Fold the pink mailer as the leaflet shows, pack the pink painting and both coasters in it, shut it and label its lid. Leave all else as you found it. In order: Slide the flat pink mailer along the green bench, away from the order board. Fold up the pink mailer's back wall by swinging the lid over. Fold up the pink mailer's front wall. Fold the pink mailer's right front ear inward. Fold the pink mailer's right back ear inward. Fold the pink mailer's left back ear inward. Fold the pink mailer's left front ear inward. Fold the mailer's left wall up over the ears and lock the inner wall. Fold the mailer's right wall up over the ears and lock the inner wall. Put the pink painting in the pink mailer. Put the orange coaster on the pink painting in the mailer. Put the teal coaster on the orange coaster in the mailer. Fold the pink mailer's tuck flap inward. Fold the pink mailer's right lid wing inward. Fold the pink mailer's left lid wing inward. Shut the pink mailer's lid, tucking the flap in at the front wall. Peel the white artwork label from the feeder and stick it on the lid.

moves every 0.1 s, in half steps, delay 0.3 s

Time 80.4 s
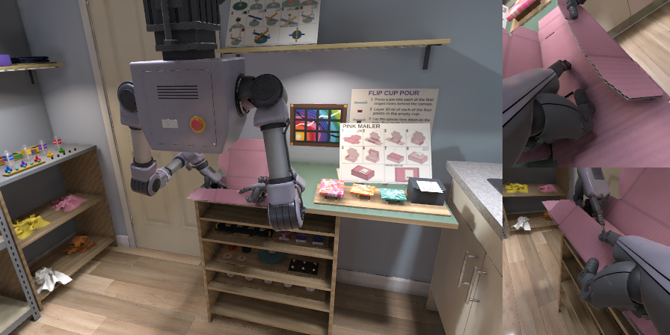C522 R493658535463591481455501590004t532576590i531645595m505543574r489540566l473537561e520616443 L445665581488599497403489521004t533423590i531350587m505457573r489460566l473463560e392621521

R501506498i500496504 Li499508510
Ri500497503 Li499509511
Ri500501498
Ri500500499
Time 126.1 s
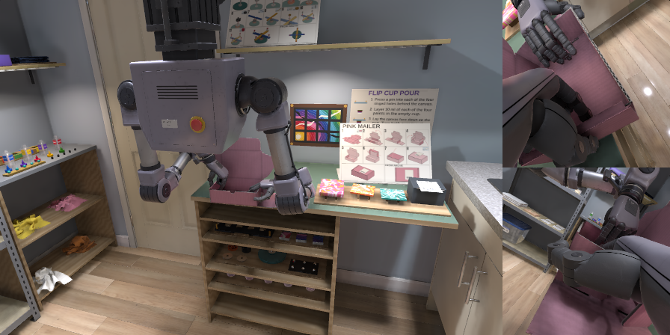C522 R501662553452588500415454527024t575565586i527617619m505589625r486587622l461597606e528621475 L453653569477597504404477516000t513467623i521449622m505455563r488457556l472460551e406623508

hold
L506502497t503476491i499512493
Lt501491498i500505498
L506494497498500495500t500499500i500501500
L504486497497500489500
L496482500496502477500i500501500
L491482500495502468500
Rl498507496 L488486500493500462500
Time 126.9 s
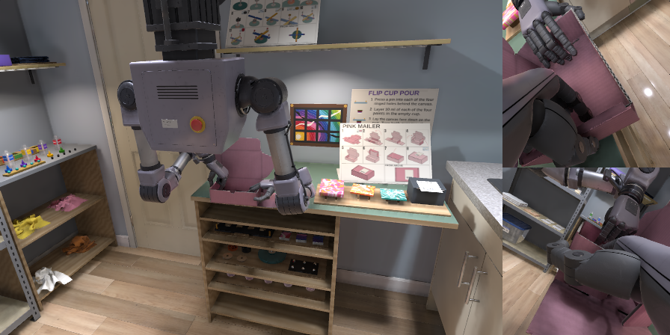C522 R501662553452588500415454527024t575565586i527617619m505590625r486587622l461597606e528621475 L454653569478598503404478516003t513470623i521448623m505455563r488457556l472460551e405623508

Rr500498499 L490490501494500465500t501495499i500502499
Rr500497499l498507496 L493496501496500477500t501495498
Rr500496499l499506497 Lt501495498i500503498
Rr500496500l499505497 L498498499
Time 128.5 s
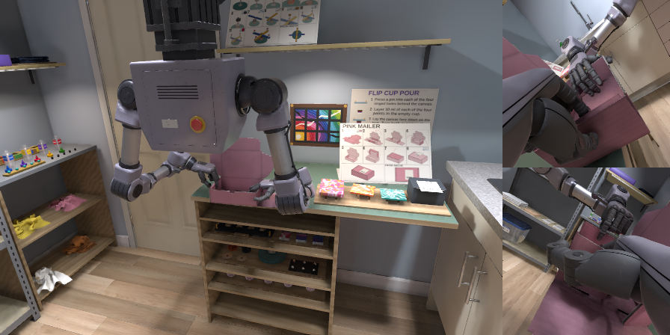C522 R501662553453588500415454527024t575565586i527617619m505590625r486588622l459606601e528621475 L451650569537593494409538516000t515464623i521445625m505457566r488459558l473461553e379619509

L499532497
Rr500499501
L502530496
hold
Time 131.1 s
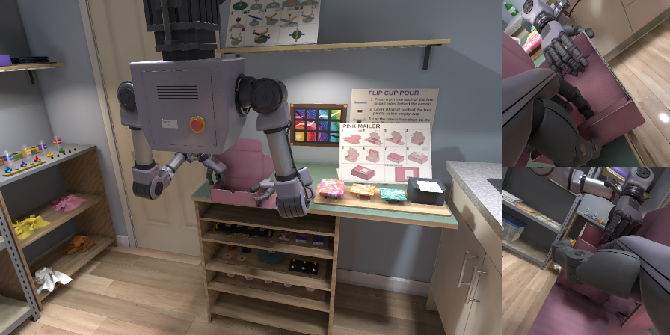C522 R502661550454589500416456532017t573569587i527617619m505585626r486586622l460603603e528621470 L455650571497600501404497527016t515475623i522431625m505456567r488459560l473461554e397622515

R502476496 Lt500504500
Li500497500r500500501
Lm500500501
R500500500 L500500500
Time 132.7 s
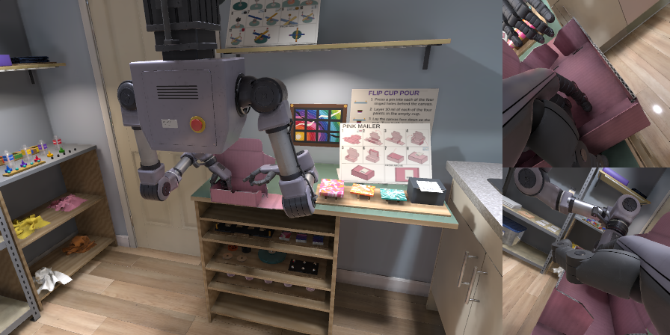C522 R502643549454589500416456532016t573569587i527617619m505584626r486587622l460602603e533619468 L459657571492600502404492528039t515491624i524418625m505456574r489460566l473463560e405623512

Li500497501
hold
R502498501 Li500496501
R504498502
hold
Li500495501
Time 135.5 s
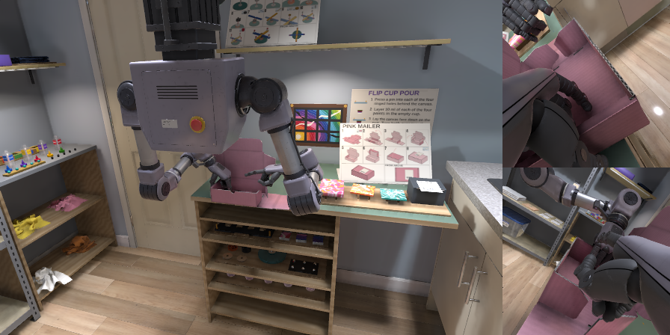C522 R511645550461592500412463530000t535578591i530643597m505531595r490531595l472545606e539618470 L459657571493600502404493528039t515491624i524417625m505456574r489460566l473463560e404623512

R585524507502492476500t500500502m500501496r500500495
R581524510502494476500t500500502m500501496r500500496l500498497
R575524513502496476500m500501496r500501496l500498497
R554524522502500480500m500501496r500501496l500498497
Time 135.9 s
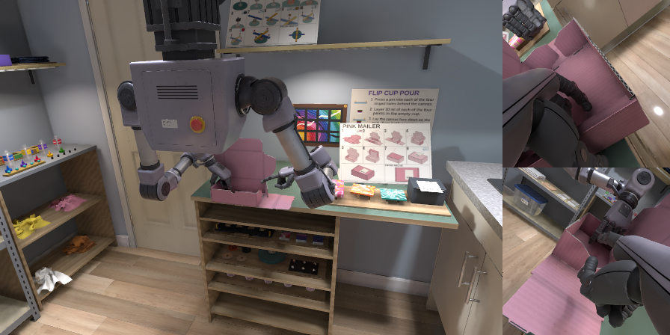C522 R530651552477597500405478523000t533578592i530643597m505530587r490526583l475534600e550613474 L459657571493600502404493528039t515491624i524416625m505456574r489460566l473463560e404623512

R508522541502510488500m500501496r500501496l500498497
R473518549501518494500m500502496r500501496l500498497
R473512533m500502497r500501496l500498497
R493502510500504500500m500502497r500502497l500499497
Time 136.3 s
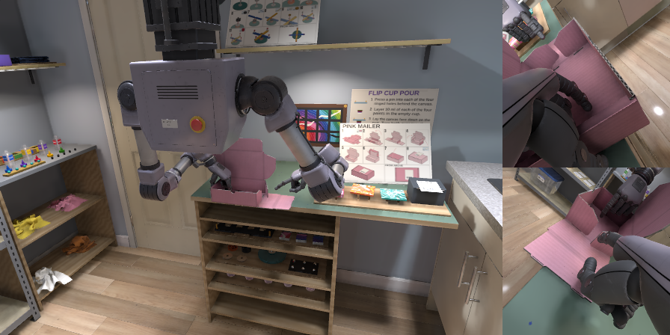C522 R546656556493600501402493521000t533578594i530643597m505531582r490527578l475531595e555610478 L459657571493600502404493528039t515491624i524417625m505456574r489460566l473463560e404623512

R501500498m500502496r500502497l500499497
R501500498r500502497l500499497
R497500496500502500500r500502497l500499497
R492500486500504500500r500502497l500499497
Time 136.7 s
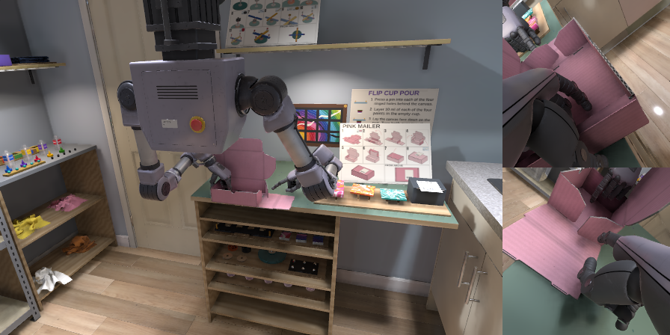C522 R542659563495600502404495528000t533578594i530643597m505534577r490528573l475528591e551612482 L459657571493600502404493528040t515491624i524416625m505456574r489460566l473463560e404623512

R481500476500508500500r500502497l500499497
R471500473500510500500r500502497l500499497
R466498475500512500500l500499497 Li500494501
R460498481500512500500l500500497
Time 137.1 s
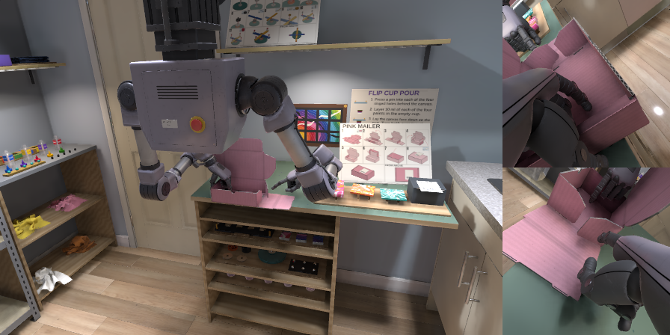C522 R541658562495600502405495530000t533578594i530643597m505535574r490531569l476527587e551613481 L459657571493600502404493528040t515491624i524416625m505456574r489460566l473463560e404623512

R459500487500512500500l500500497
R459502496500512500500l500500497
R461500501500512500500l500500496
R464500508499512502500
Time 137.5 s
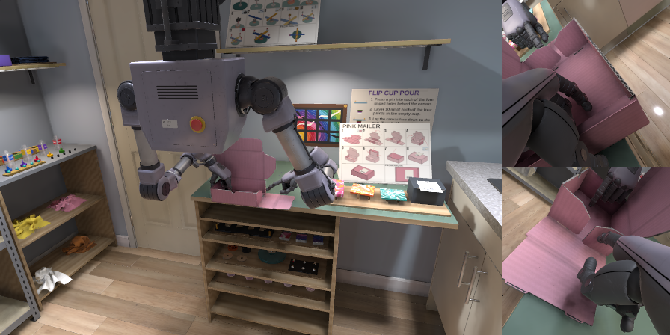C522 R534658557496600502408495538000t533578594i530643597m505535574r489533566l476526583e548614472 L459657571493600502404493528039t515491624i524417626m505456574r489460566l473463560e404623512

R467500514500512500500l500500496
R473500520500512500500l500500496
R480500521500510500500
R489500512l500500497 Li500493499
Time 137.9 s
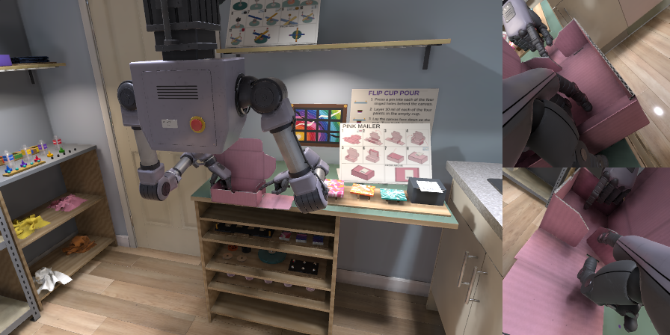C522 R525658557496600502411495546000t533578594i530643597m505535574r489533566l476526578e542617470 L459657571494600502404493528039t515491624i524417626m505456574r489460566l473463560e404623512

R496500503500502500500i500500501l500501497
R501500498l500501497
Rl500501497
Ri500501498l500501497
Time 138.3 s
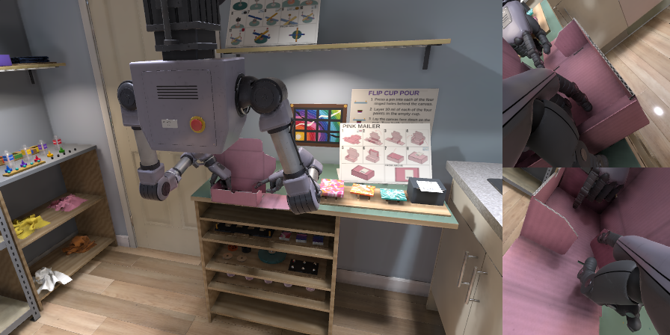C522 R521658561496600503415495552000t533578594i530643597m505535574r489533566l476526574e537618472 L459657571493600502404493528040t515491624i524416626m505456574r489460566l473463560e404623512

Ri500504495l500501497
Rl500501497 Li500494500
Rl500501497
Ri500503495l500501497 Li500495501
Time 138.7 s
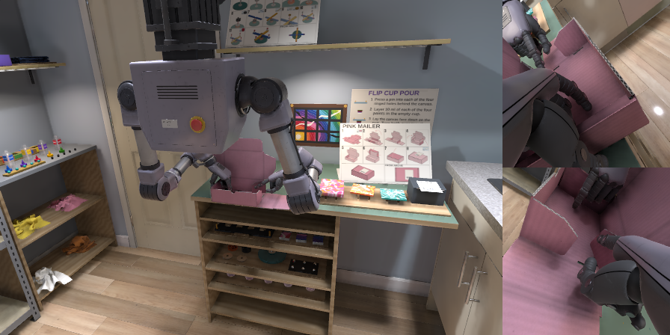C522 R521658561496600503415495552000t533578594i530643598m505535574r489533566l475528569e537618472 L459657571493600502404493528040t515491624i524416625m505456574r489460566l473463560e404623512

Ri500503495l500501497
R507500495500498500500i500503495l500501497
R531500481500488500500l500502497
R555500471500480500500
R566500479502478501500i500503495l500502498
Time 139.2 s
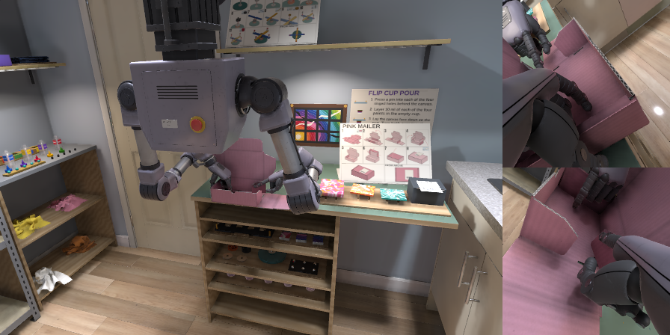C522 R521658561496600503415495552000t533578594i531646593m505535574r489533566l475529565e537618472 L459657571493600502404493528040t515491624i524416626m505456574r489460566l473463560e404623512

R564502487504484502500i500501498l500502498
R556506473511498506500i500500499l500502497
R546512452516510509500i500501500
R539516437519518511500i500501498
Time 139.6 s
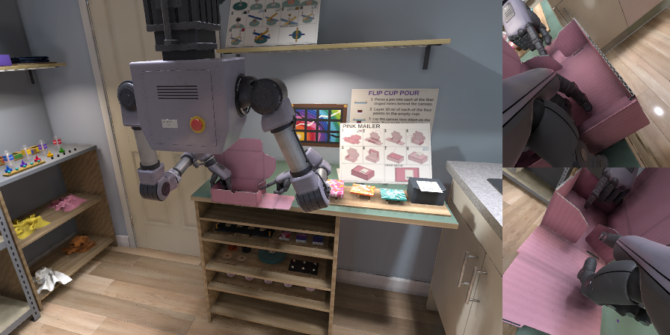C522 R530658557495600503409495541000t533578594i531647592m505535574r489533566l474531561e546615471 L459657571494600502404493528039t515491624i524417626m505456574r489460566l473463560e404623512

R536516433522524510500i500499500
R538518425522528510500i500497504
R537520424520528509500 Li500495500
R533526422519530508500
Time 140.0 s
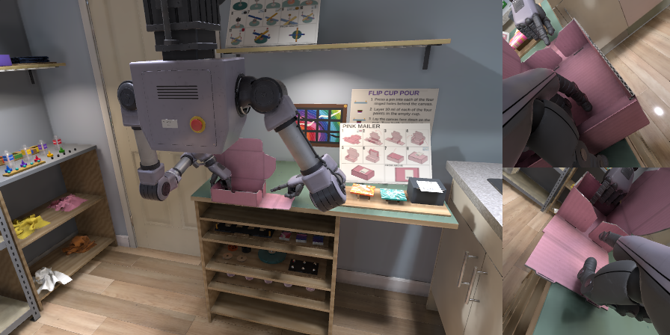C522 R540660549490599514412485544000t533578594i531646593m505535574r489533566l474533559e555608458 L459657571494600502404493528040t515491624i524416626m505456574r489460566l473463560e404623512

R529528425517532507500
R522530430514532503500
R513532434514532503500 Li500495499
R501532439515534501500
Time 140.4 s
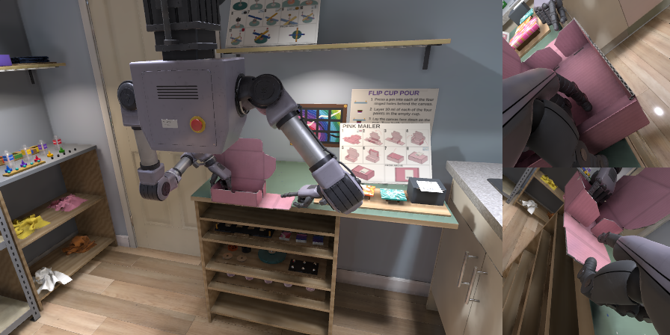C522 R548664534488594530424471558000t533578594i530644597m505535574r489533566l474533559e558597437 L459657571494600502404493528039t515491624i524417626m505456574r489460566l473463560e404623512

R493534446515534501500
R481536451516532500500
R472538455517530498500 Li500495501
R465538460518528496500
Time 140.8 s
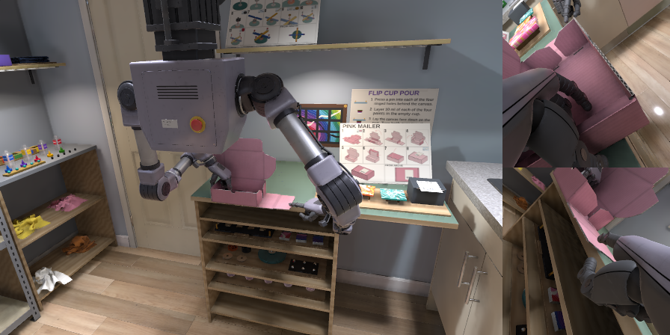C522 R552670521494590543440462571000t533578594i530643597m505535574r489533566l474533559e550592423 L459657571493600502404493528040t515491624i524416625m505456574r489460566l473463560e404623512

R464536466516526495500
R477522479511516497500
Li500496501
hold
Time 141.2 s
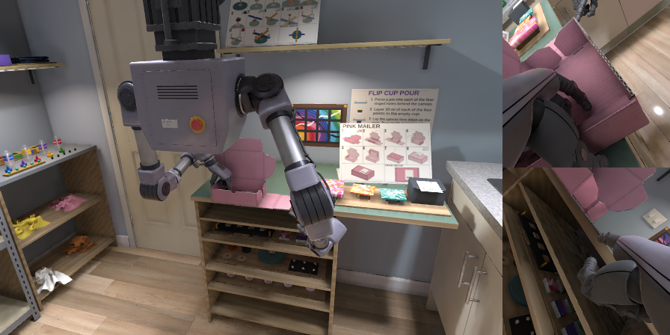C522 R547678511505584554457453577000t533578594i530643597m505535574r489533566l474533559e531595416 L459657571493600502404493528040t515491624i524416625m505456574r489460566l473463560e404623512

hold
R498500520
R497500539
R494500549500498500500
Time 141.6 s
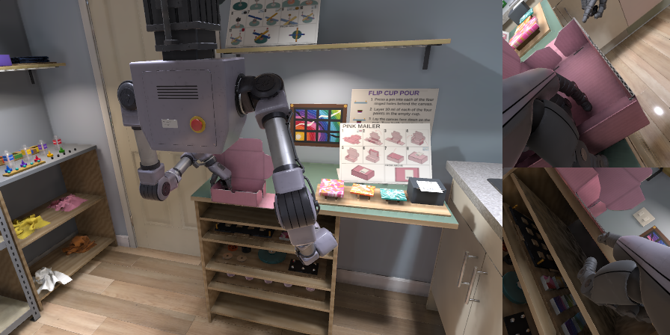C522 R544681509510581557462450578000t533578594i530643597m505535574r489533566l474533559e523597415 L459657571493600502404493528039t515491624i524417626m505456574r489460566l473463560e404623512

R494496545
R500482537498496499500
R504466527496492498500
R511454522492484498500
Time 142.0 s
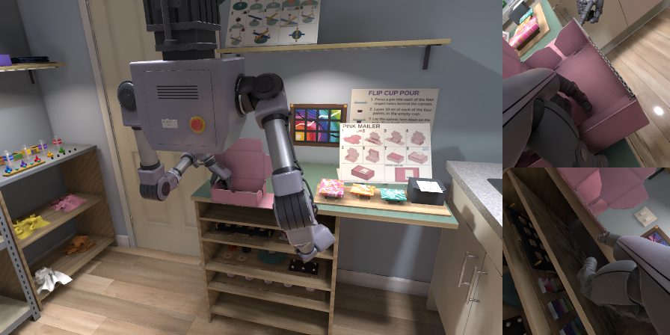C522 R543681516510581558462450577000t533578594i530643597m505535574r489533566l474533559e523600419 L459657571493600502404493528040t515491624i524416626m505456574r489460566l473463560e404623512

R513450523492476498500i500500499
R517452527493468501500i500502497
R512458532492466502500i500502496
R509466537492466502500i500503496
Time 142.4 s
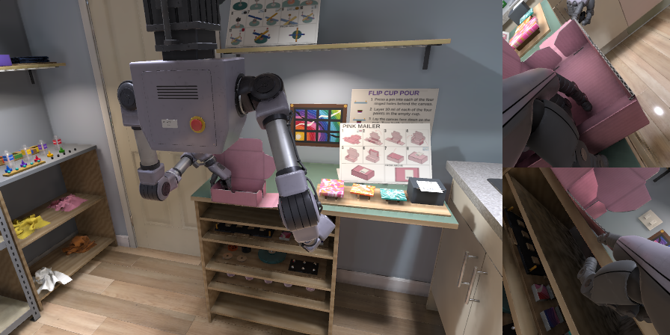C522 R544675523507583555456453576000t533578594i530643597m505535574r489533566l474533559e528599419 L459657571493600502404493528040t515491624i524416626m505456574r489460566l473463560e404623512

R507470538494464503500i500502498
R504474539493464505500i500499502
R502474538492466507500i499497505
R499476536492468507500i499496505
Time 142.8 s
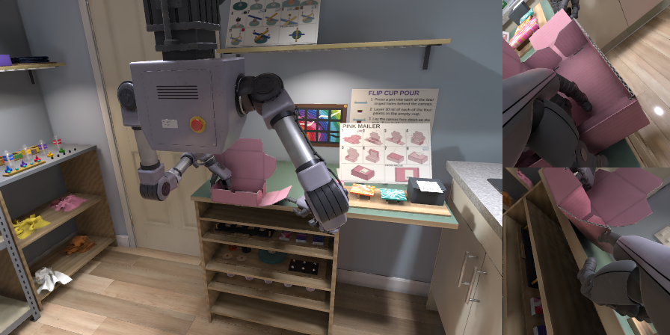C522 R546666529495586551439457567000t533578594i530644595m505535574r489533566l474533559e546596424 L459657571494600502404493528039t515491624i524417626m505456574r489460566l473463560e404623512

R495476534490466506500
R491476534490466506500i500502498
R486474534490468506500i501505493
R476472532487468507500i500504495
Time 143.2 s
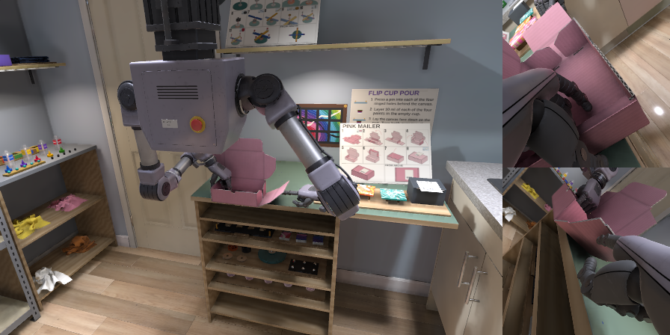C522 R546660537479588542425458551000t533578594i530640601m505535574r489533566l474533559e555599437 L459657571493600502404493528039t515491624i524417626m505456574r489460566l473463560e404623512

R466470529483470507500i500504495
R453470527482476508500
R449474522484484509500
R466486513492492507500i500504495
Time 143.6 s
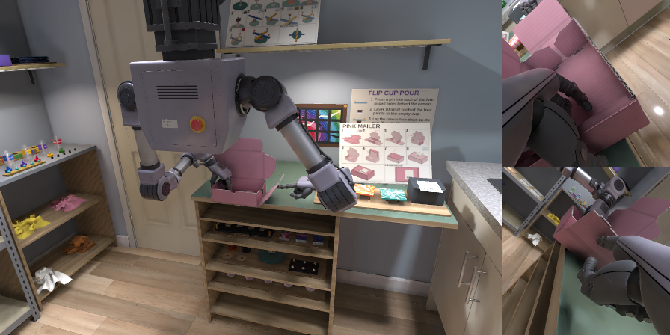C522 R542655544467590528416458535000t533578594i530641600m505535574r489533566l474533559e557605452 L459657571493600502404493528039t515491624i524417626m505456574r489460566l473463560e404623512

Ri500504495
R499500497499500502500i500504495
Ri500503495
R498498499t498483516i499490511m500508500r499507500l499504501
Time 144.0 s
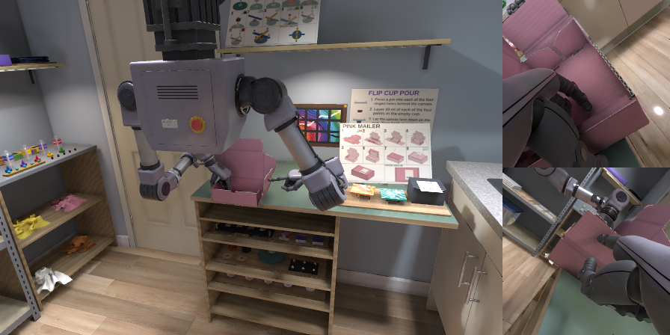C522 R533650548459590514414457528000t533578594i530644596m505535574r489533566l474533559e553610463 L459657571493600502404493528040t515491624i524416626m505456574r489460566l473463560e404623512

R491492500501500503500t483440530i494451532
R481486501500498504500t482439527i494450529
R475484504500498504500m500502501
R474482506502500505500i498485503
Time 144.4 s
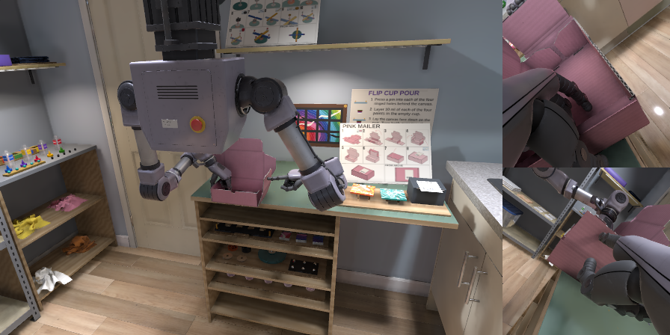C522 R532650548458590514415456528000t533575598i530644597m505537574r489535565l474534559e553610463 L459657571494600502404493528039t515491624i524417626m505456574r489460566l473463560e404623512

R474482506t498490500i499490500 Li500495500
R474484506502500505500t499497500i499490500
R474490506t500497499i499491499
R475494504502500505500t500500499i500497500
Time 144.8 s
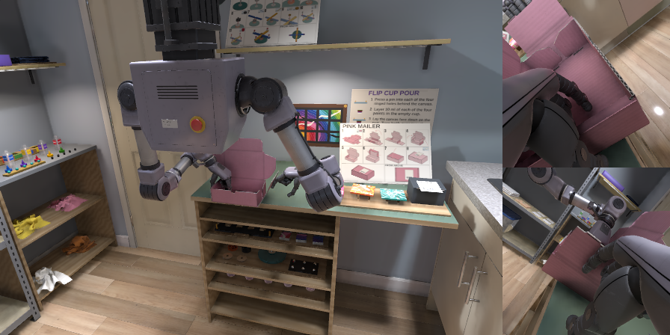C522 R527646549455588514416453527037t515516625i525592626m505543574r489540566l473537560e551612463 L459657571493600502404493528040t515491624i524416626m505456574r489460566l473463560e404623512

R475496504t500502500i500497500
R474498506502500505500t500502500i500497500
R472498505t500509500i499489499m500500498r500500498l500501498
R470496504502500505500t501517498i499483497m500500497r500500497l500500497
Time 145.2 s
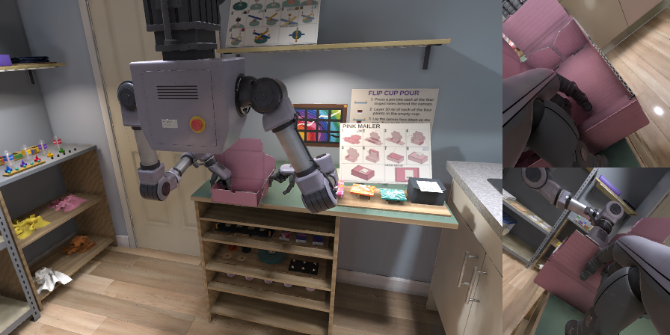C522 R522644550452587515418450527035t515511624i523580626m505543574r489540566l473537560e548613464 L459657571493600502404493528039t515491624i524416626m505456574r489460566l473463560e404623512

R469496506t500499500i500504500m500500501r500500501l500500501
R469500506500500504500i501513501m500500502l500500502
R468502508502500505500t500491501i502516502
R471502507i501511500
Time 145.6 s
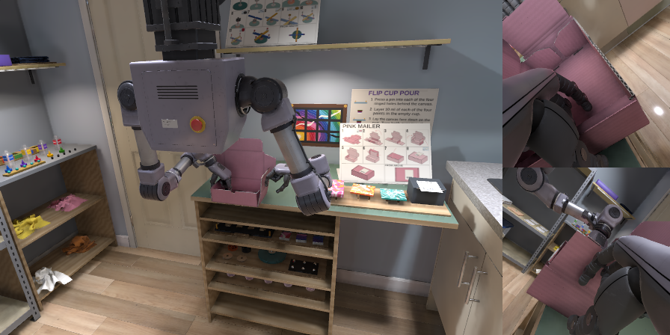C522 R516643552449585516419447526020t515521624i522568624m505543573r489540564l473538558e543616465 L459657571493600502404493528039t515491624i524416626m505456574r489460566l473463560e404623512

R468502508503500504500t500499500i501513501
R466504509502500505500i502515501
R466506509502502505500i502518502 Li501488500
R471508507i502516501 Li501487500
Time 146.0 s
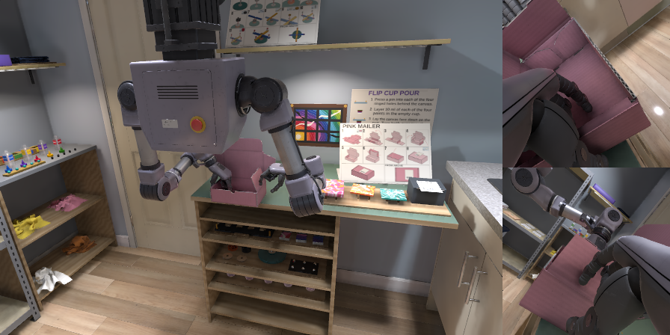C522 R510643553447583517421444526028t515514624i523572624m505543574r489540566l473538560e538618466 L459657571493600502404493528038t515491624i523420625m505456574r489460566l473463560e404623512

R479508505495500488500i501507500 Li501486500
R487508502491500475500i500502500 Li501486500
R489508503490500467500i500498500 Li501485500
R490510501489500466500i500497500 Li501485500
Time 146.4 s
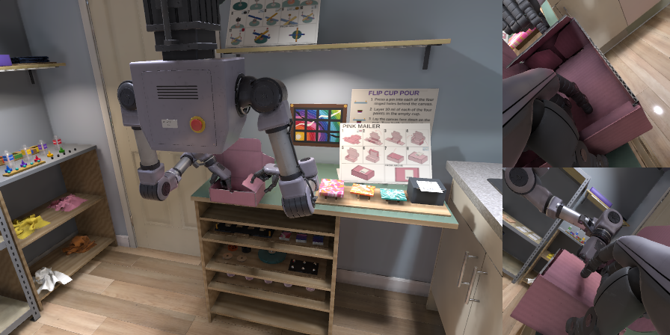C522 R503643555444581518423441525036t515514624i524587626m505543574r489540566l473538560e532620468 L459657571493600502404493528037t515491624i523421625m505456574r489460566l473463560e404623512

R490510501489500466500i500496500 Li501484500
R490508501490500467500i500496500 Li501484500
R490508501490500467500i500497500
R490510501489500466500i500498500 Li501485500
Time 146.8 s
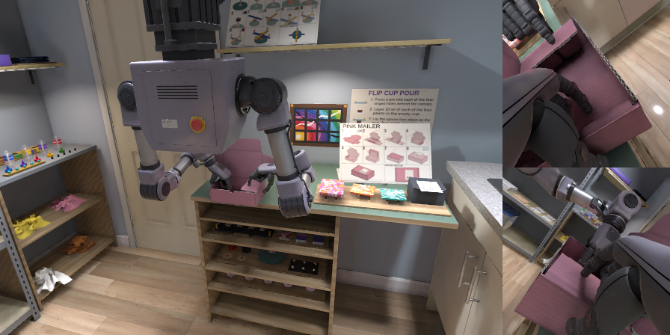C522 R501645556462592512413460529035t515514624i524585626m505543574r489540566l473538560e530620470 L459657571493600502404492528038t515491624i524420625m505456574r489460566l473463560e404623512

R489510503489500469500
R489508503490500472500i500500501
R493506501493500480500
Rt500501500
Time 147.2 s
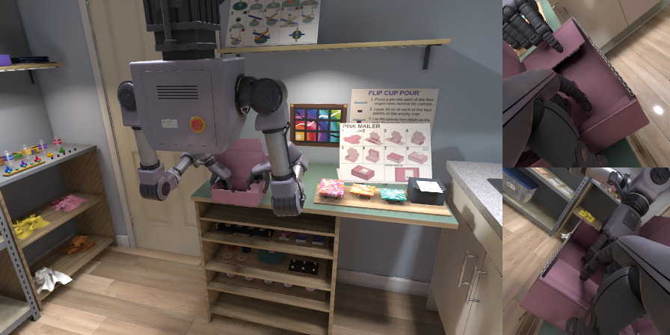C522 R500647556486599505406485531032t515514624i523579625m505543574r489540566l473538560e523622474 L459657571493600502404493528040t515491624i524416626m505456574r489460566l473463560e404623512

Rt500502500i500501500 Li501491499
hold
Rt500503500 Li501492499
R501504498498502495500t500501500i500496500 Li501492500
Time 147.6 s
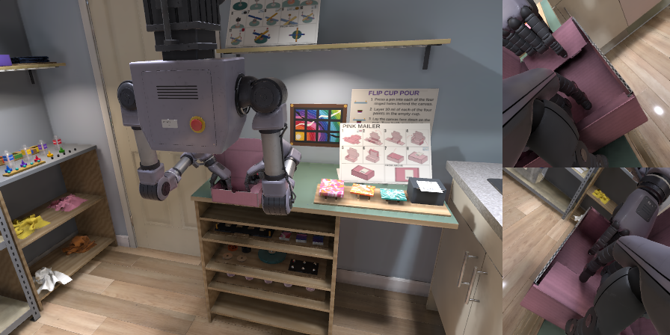C522 R499648557500600500405500531033t515513624i523578626m505543574r489540566l473538560e517622477 L459657571493600502404493528041t515491624i524414626m505456574r489460566l473463560e404623512

R501508503494510485500i499494500 Li500493500
R500512504492512477500
R502516501492508473500t500501500i500498500 Li500494500
R505516498492502477500t501509499i500494498m500500499r500500499l500500499
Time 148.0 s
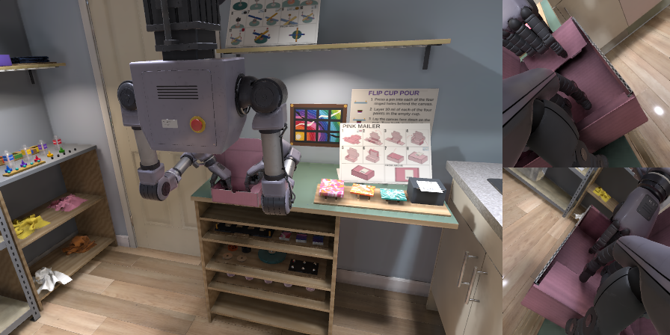C522 R499649557503600499406503533032t515513624i523577626m505543574r489540566l473538560e516622478 L459657571493600502404493528041t515491624i524414626m505456574r489460566l473463560e404623512

R506516497494500485500i500494498m500500497r500500498l500500498 Li500495500
R506514497498500492500t500508500i499493499r500500497 Li500496500
R506514497i500493499m500500498l500500498 Li500497500
R506512497t500507499i499492499m500500498r500501498
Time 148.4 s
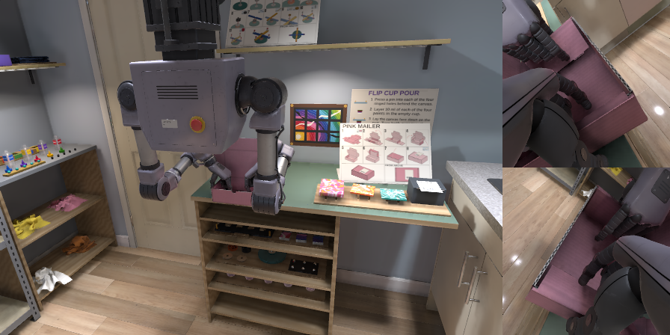C522 R500651557518598492409520536026t515516624i523571625m505543574r489540566l473538559e508623480 L459657571493600502404493528041t515491624i524413626m505456574r489460566l473463560e404623512

R506508494t500509498i499492498m500500498l500501498 Li500498501
R506506494t500509498i499491498m500500498r500501499
Rt501509499i499491498r500500499 Li500498501
Rt501509499i499490498m500500499 Li500498500
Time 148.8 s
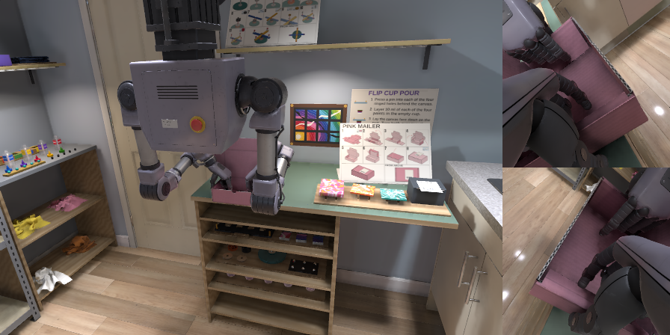C522 R501654556521597492410523536018t515522624i522566624m505544571r489541563l473538557e507623479 L459657571494600502404493528041t515491624i524414625m505456574r489460566l473463560e404623512

Rt501510499i499489497m500500499r500500499l500500499 Li500498500
R502502496t502512498i499487496m500500499r500500499 Li500499500
Rt502514497i499486495m500500499r500500499
Rt502515497i499485495m500500499r500500499l500500499
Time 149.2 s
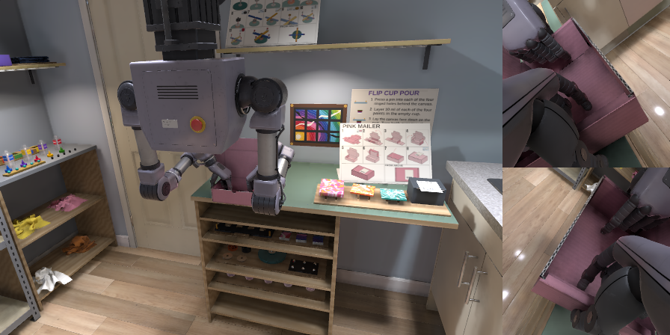C522 R502654556521597492410523537013t514525623i522563625m505544569r489541562l473539556e508623479 L459657571494600502404493528040t515491624i524415626m505456574r489460566l473463560e404623512

Rt502516496i499484494r500501499 Li500499500
Rt502517496i499483494m500500499r500501499 Li500500499
Rt502519495i498482493r500500499 Li500501500
Rt502520494i498481492m500501498r500500499l500501499
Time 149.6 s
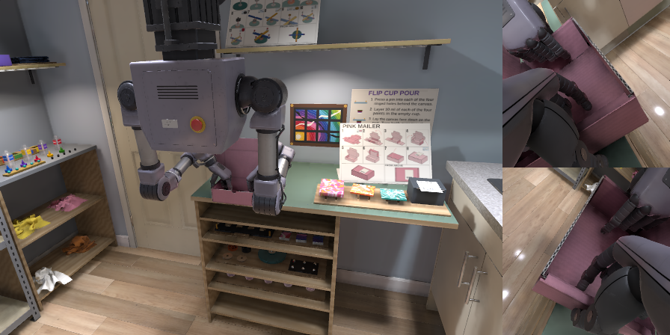C522 R502654556521597492410523537011t514526623i522561625m505544568r488541560l473539554e509623479 L459657571494600502404493528040t515491624i524415626m505456574r489460566l473463560e404623512

R501502498t502521494i498480492r500500499
R499502497t503522493i498480491 Li500501501
Rt503522493i498481491m500500499r500500499l500500499
Rt503522493i498481491
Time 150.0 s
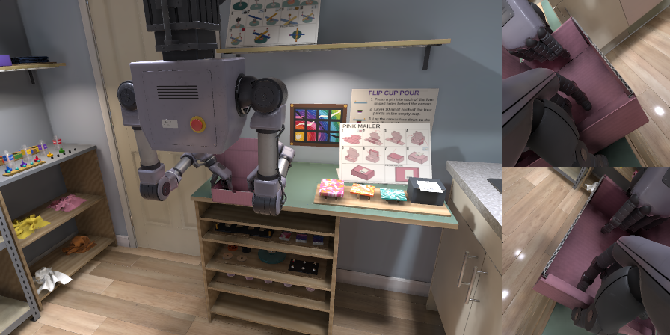C522 R502654556521597492410523537008t514528623i522559624m505544566r488542559l472539553e509623478 L459657571494600502404493528040t515491624i524415625m505456574r489460566l473463560e404623512

Rt503523492
Rt504525491i499485493m500500499r500501499
Rm500500498l500501499
R496500500t503520494i499488495r500501498
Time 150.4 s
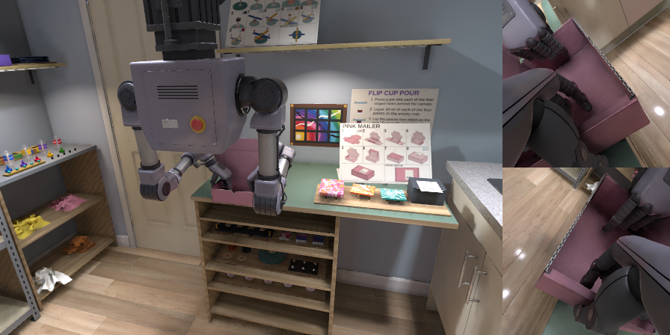C522 R503654556522597492410523536001t514532623i521551622m505545565r488542558l472539552e509623478 L459657571494600502404493528039t515491624i524417626m505456574r489460566l473463560e404623512

R496494500500500504500t502516496i499492497m500500498
R498486499502500508500t502511497i500497498l500500499
R501482498506500515500t501507498i500499499
R505480498510500524500t501505499i500501500
R509482496514500533500t500503500i500502501r500500501l500500501 Li500498500
